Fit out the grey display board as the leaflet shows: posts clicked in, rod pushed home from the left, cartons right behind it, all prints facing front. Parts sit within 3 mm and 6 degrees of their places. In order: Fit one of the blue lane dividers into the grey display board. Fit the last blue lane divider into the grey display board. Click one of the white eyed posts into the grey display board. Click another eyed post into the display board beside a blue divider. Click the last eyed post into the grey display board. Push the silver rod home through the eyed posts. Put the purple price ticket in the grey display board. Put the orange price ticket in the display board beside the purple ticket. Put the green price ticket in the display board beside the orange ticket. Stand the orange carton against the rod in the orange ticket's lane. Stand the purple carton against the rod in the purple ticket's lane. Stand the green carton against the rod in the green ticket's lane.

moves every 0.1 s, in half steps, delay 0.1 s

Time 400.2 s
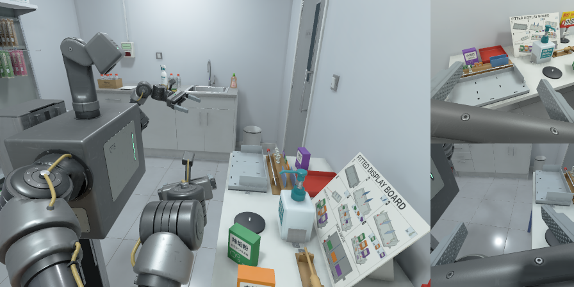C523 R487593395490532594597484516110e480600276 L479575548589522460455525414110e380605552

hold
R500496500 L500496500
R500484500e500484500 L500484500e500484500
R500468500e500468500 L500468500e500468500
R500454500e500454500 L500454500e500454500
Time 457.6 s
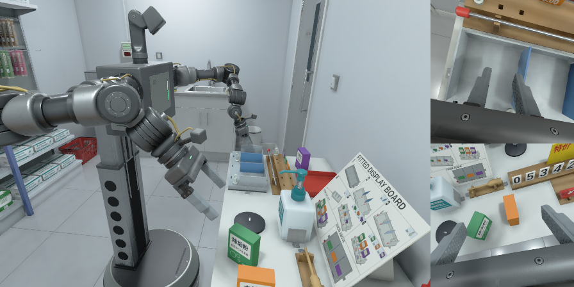C523 R509585363569572488483500401110e401539359 L558636564547588494488500401032e527544623

L608500541e495500512
L606502541
L602508539
L592516532500500500500
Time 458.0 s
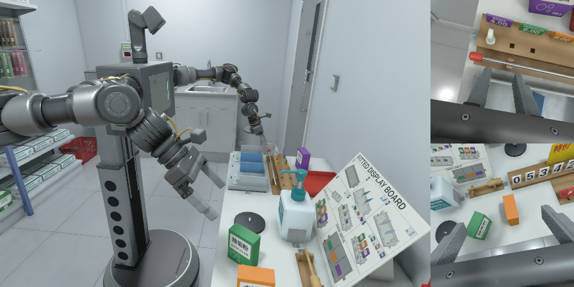C523 R509586363569572488483500401110e401538359 L582636573547588495488500401032e525544626

L569526521
L542528507
L518520501
hold
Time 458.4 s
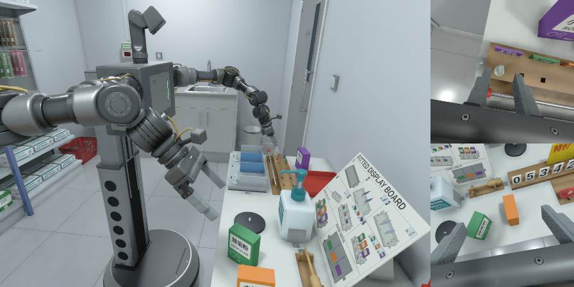C523 R509586363569572488483500401110e401538359 L596639578546588494488500401032e527548621

hold
hold
L504516502
L508534503
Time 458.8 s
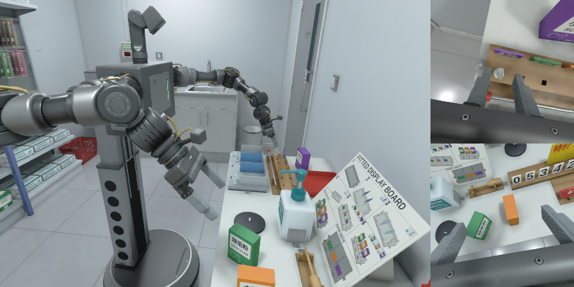C523 R509586363569572488483500401110e401538359 L598641578547588495488500401032e528549621

L510548501
L510550501
L506546500
L502536500e503518486
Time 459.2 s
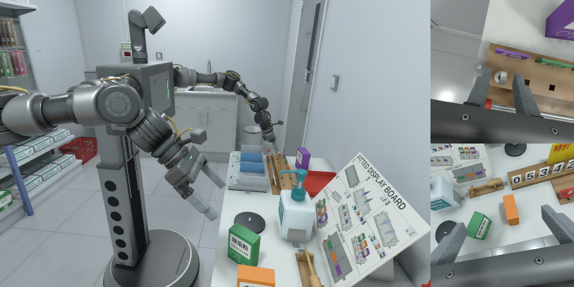C523 R509586363569572488483500401110e401538359 L600649578547588495488500401032e528555618

L500520500
hold
hold
L498500500500500500468
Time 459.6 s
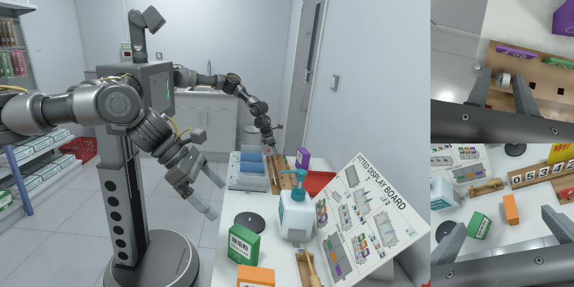C523 R509586363569572489483500401110e401538359 L600654578547588495488500401032e529557616

hold
hold
hold
L500500500
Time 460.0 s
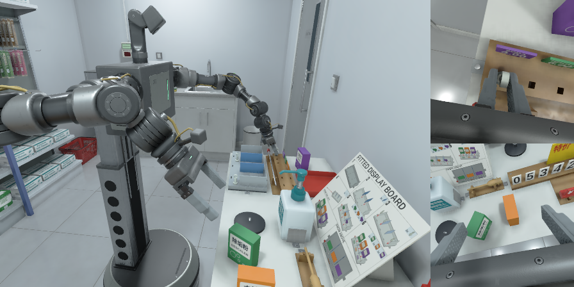C523 R509586363569572488483500401110e401538359 L600654578547588495488500401016e529557616

hold
hold
hold
L500484500
L498464500
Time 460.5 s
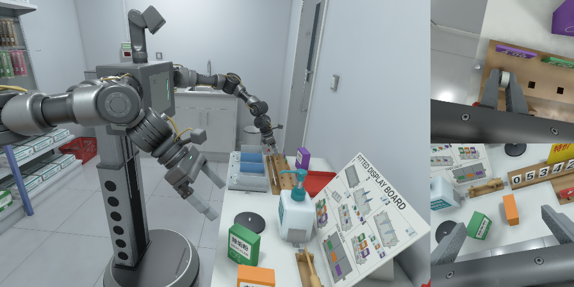C523 R509586363569572488483500401110e401538359 L600654578547588495488500401011e529557616

L500440500
L496424502
L486418503
L470424504
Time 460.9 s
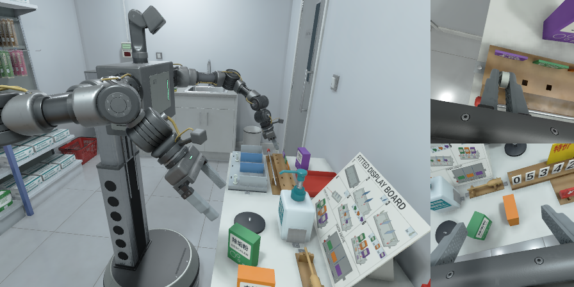C523 R509586363569572488483500401110e401538359 L599643578547588495488500401011e528550619

L439448508
L409472512e466472556
L389490515e466482558
L383496516e462492558
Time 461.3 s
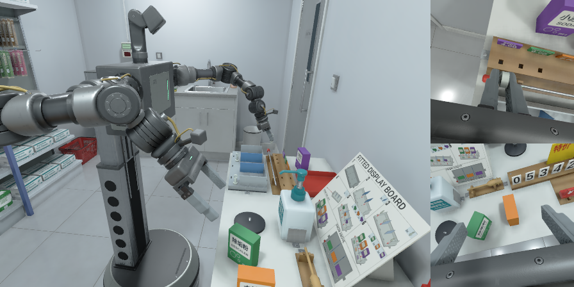C523 R509586363569572489483500401110e401538359 L588632579547588495488500401011e524543629

L383500514e465496550
L381502514
L381502514
L383502514
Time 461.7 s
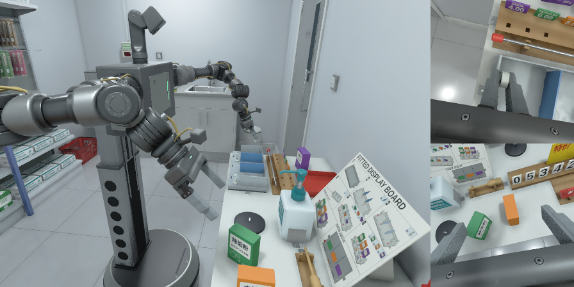C523 R509586363569572489483500401110e401539359 L564631582547588495488500401011e516541639

L399512513
L417528511
L453552507e494534506
L486568501e498544502
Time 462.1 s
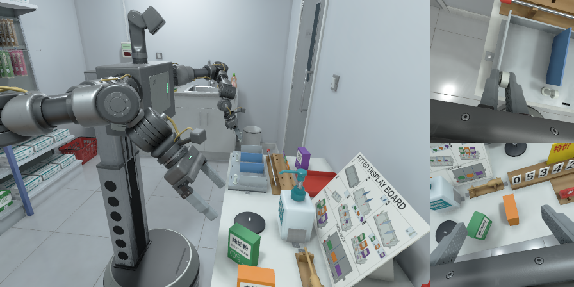C523 R509586363569572489483500401110e401539359 L543633585547588495488500401011e511544645

L504566500e498542500
L506552500
L504528500
hold
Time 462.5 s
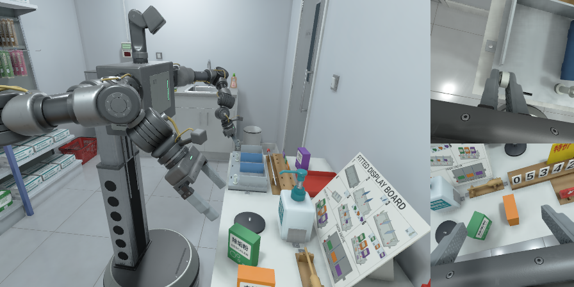C523 R509586363569572488483500401110e401538359 L542645585547588495488501401011e511552645

hold
hold
L500508500
L502516500
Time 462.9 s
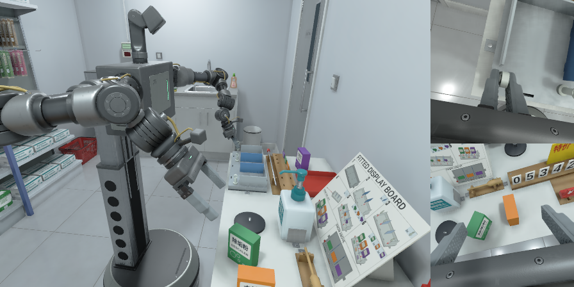C523 R509586363569572488483500401110e401538359 L542647585547588495488500401011e511553645

L502520500
L502518500
L500522500
L500524500
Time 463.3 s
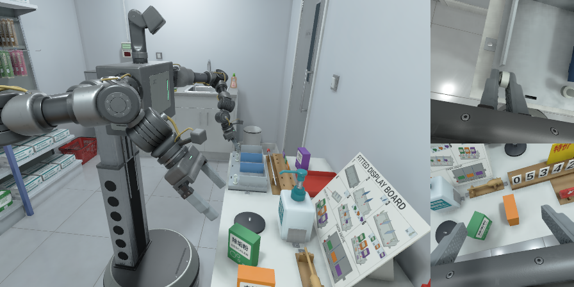C523 R509586363569572488483500401110e401538359 L542650585547588495488500401011e511555645

L500526500
L500524500
L500524500
hold
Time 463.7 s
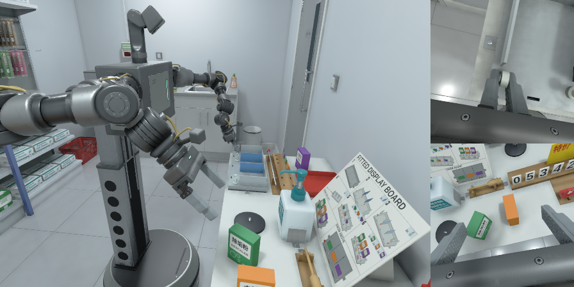C523 R508585363569572489484500401110e401538359 L542653585548587495488500401011e510558645

hold
hold
L500518500
L500510500
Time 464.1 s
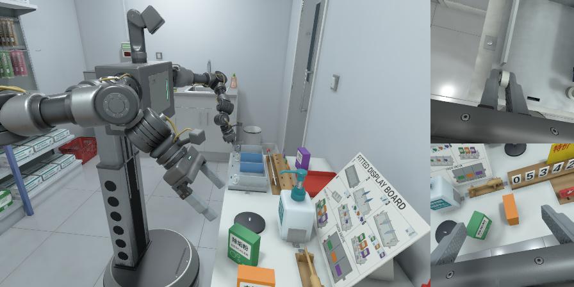C523 R508586363569572489484500401110e401538359 L542653585549587495489501401011e510558645

L502502500
L502496500
hold
hold
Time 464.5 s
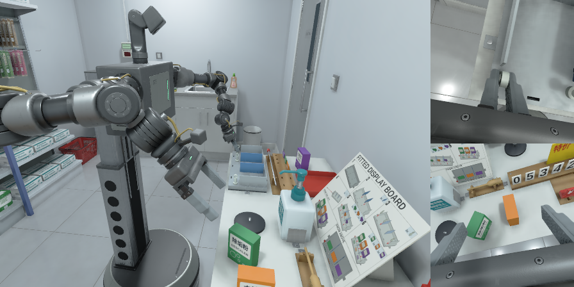C523 R509586363569572488483500401110e401538359 L542653585547588495488500401011e510557645

hold
hold
L502496500500500500515
hold
hold
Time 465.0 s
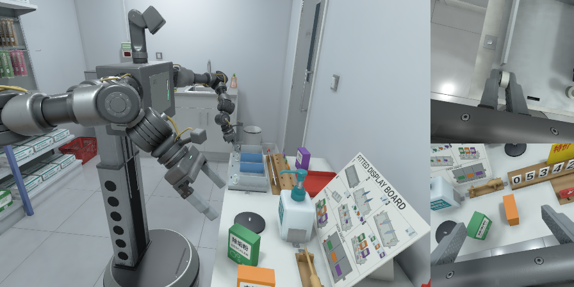C523 R509586363569572488483500401110e401538359 L542653585546588495488500401011e510557645

L500496500
hold
hold
L500500500
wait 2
L496484500
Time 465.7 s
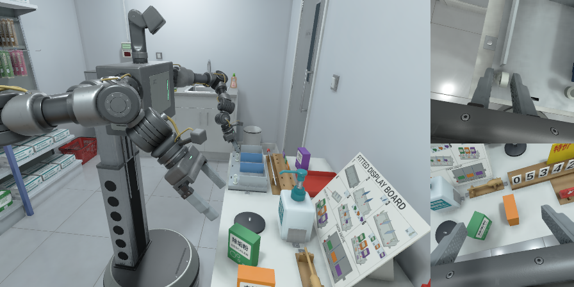C523 R509586363569572488483500401110e401538359 L542652585547588495488500401026e510557645

L494468502
L494460502498498500500
L494462500496496500500e502468502
L496464500494490500500e504472502
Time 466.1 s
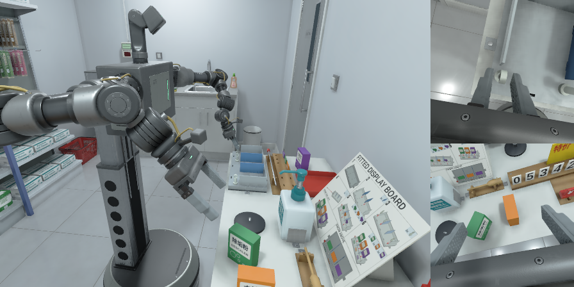C523 R509586363569572488483500401110e401538359 L541647585547588494489500401026e510554646

L498466500490484501500
L500472500486480503500
L504476500484478503506
L514478501482476503500
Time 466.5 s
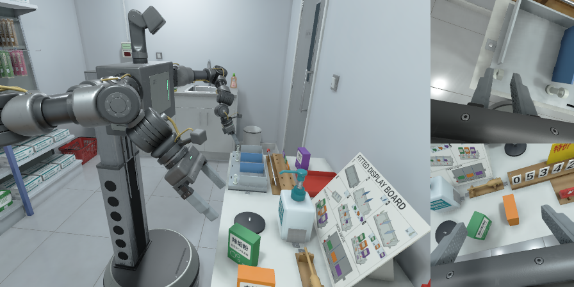C523 R509586363569572488483500401110e401538359 L541641585547588493497494400026e509549647

L524478502480472503500
L536484504480470505500
L546488507480470505500
L550492507480472505500
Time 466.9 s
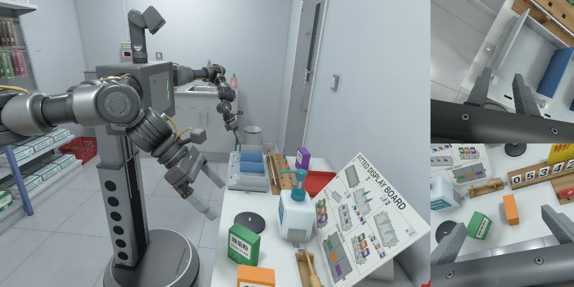C523 R509586363569572488483500401110e401538359 L544636585546588490515481403032e507547649

L548496507482472505500
L548498507480472505500
L550498505480470505500e504496498
L550498505478470507500
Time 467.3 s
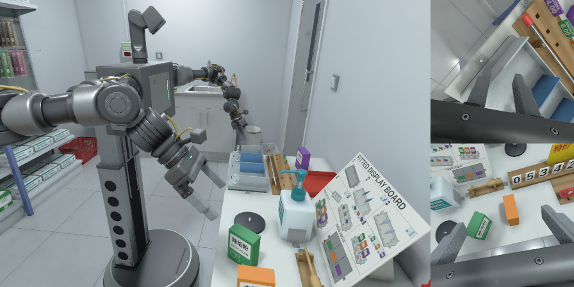C523 R509586363569572488483500401110e401538359 L555635587545588487538467413032e506547650

L550498505478470507500
L552498507480468507500
L552498507480468507500
L550498507480470507500
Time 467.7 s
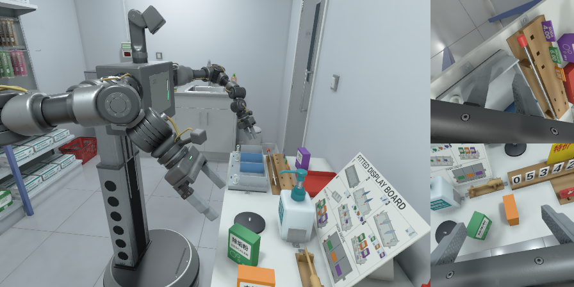C523 R509586363569572489483500401110e401538359 L565635588545588483555458428032e507547649

L548500507480470507500
L546504503478468507500
L542510501477468509500
L536520498479470509500
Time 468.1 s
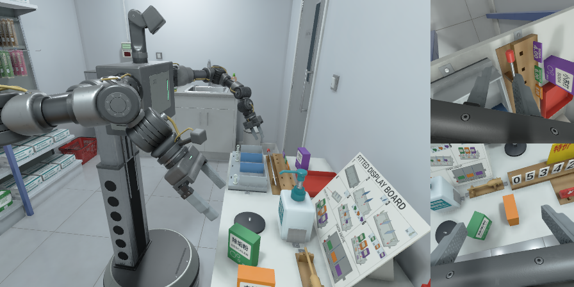C523 R509586363569572488483500401110e401538359 L575635589544587480571452448032e509548647

L530524494479470509500
L523532489481470509500e517518479
L519534489481472509500
L513530489486480505500
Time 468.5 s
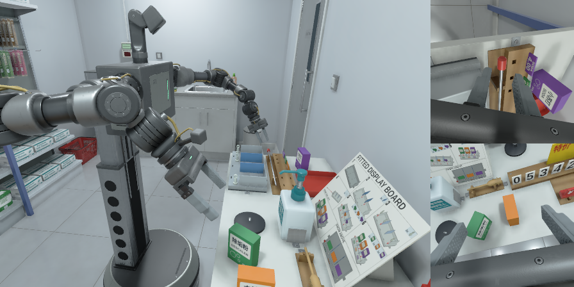C523 R509586363569572488483500401110e401538359 L583640588543587476584452476032e512552644

L507520492490486503500
L502510496
hold
L500500500500500500500
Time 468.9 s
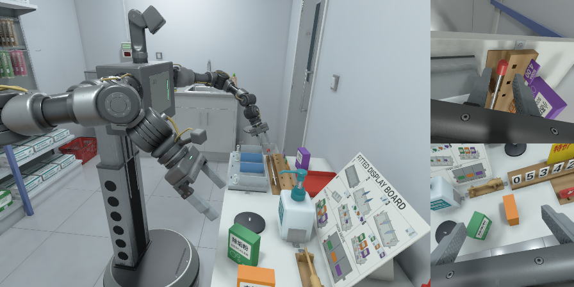C523 R509586363569572488483500401110e401538359 L584644587543586474588453489032e513555642

hold
L500502500
L506512498
L512524495
L517532491
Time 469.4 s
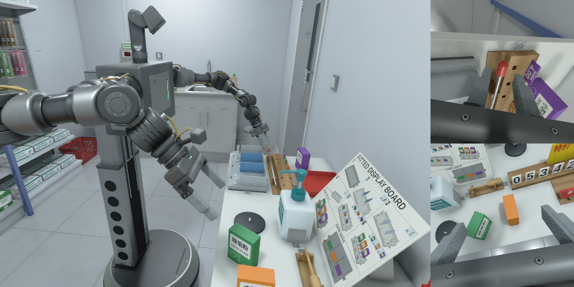C523 R509586363569572488483500401110e401538359 L585646586543586474588453489032e514556641

L519534491
L517534491
L514528493
L508516495
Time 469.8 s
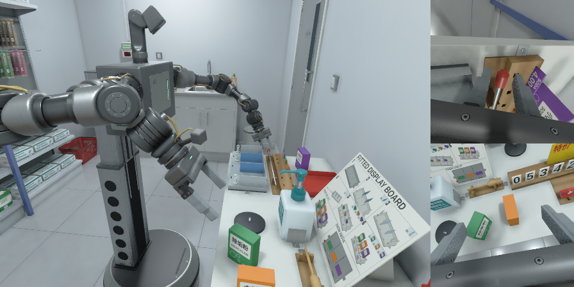C523 R509586363569572488483500401110e401538359 L589653584543587474588453489032e517560637

hold
hold
L498500500500500500468
hold
L500500500
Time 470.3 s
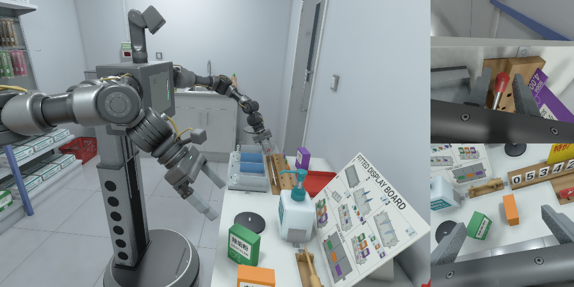C523 R509586363569572488483500401110e401538359 L590654584543586474588453489032e517562635

hold
hold
hold
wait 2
L500482500
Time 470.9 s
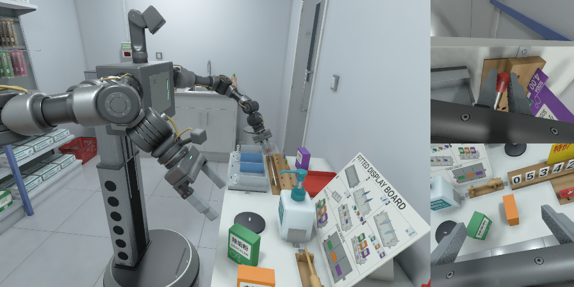C523 R509586363569572488483500401110e401538359 L590654584543587474588453489017e517562635

L498462500
L496440502
L491432507e490456523
L486440529
